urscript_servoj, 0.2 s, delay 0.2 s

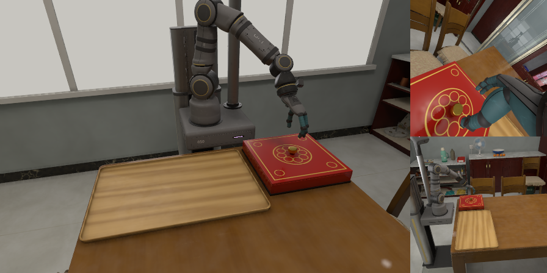R joints -63 0 -14 128 -49 34 83, 361 248 934, 0 1 -100, 100 7 0, 61, tips 13 2 104, 20 76 105, 6 77 105. Torso joints 504. Base. Camera 1038 -177 1324, -87 15 -48, 19 98 -4
servoj([-1.0990, -0.0019, -0.2446, 2.2378, -0.8614, 0.5884, 1.4487])
rq_move(61)
set_thumb([0.013, 0.002, 0.104])
set_index([0.020, 0.076, 0.105])
set_middle([0.006, 0.077, 0.105])
set_torso([0.504])
set_base([0.000, 0.000, 0.0000])

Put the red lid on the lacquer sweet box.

servoj([-1.0964, -0.0700, -0.2366, 2.1836, -0.7622, 0.6825, 1.3133])
rq_move(60)
